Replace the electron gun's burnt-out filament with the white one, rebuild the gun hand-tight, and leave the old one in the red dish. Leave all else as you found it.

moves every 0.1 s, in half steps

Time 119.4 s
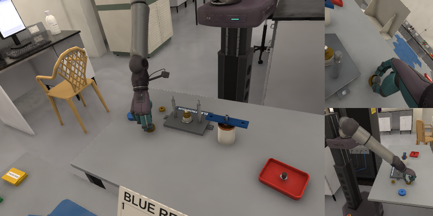C536 R465639413500600500494500400029t515525625i523567625m506569625r490540566l479539559e474523501

R502500500t500505500i500495500m500496500
Rt500505500i500495500m500496500
Rt500505500i500495500m500496500
Rt500501500i500495500m500496500
Ri500499499m500496500
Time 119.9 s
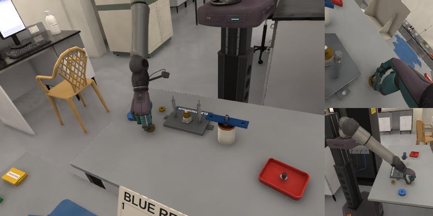C536 R465639413500600500494500400020t515528625i524562626m506564625r490540566l479539559e474523501

Rt500503499i500498499m501500500
Rt501510498i499496499m500499499
Rt501516496i499493499m500496498r500500497l500500498
R502492502t501514496i499493498
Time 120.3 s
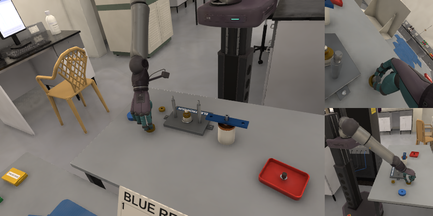C536 R465639413500600500494500400018t515530625i524562626m506564625r490540565l479539559e474523501

R502482502m500495498r500500497l501500497
R502460500i499492498m500494498r500500497l501501497
R506438501
R510410502500502500500r500500497l500500498
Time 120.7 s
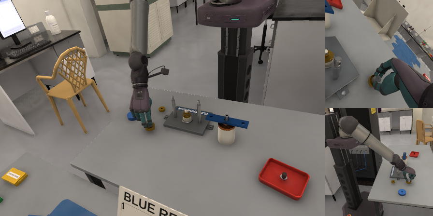C536 R465635413500600500494500400017t515530624i524562626m506564625r490540561l479539556e474519502

R520390503r500500497l500500498
R534380505500502500500t502514496i498492497l500500498
R550382506500502500500t502516496i498491497m499493497r500501498l500501498
R568394508t502517495r499501498
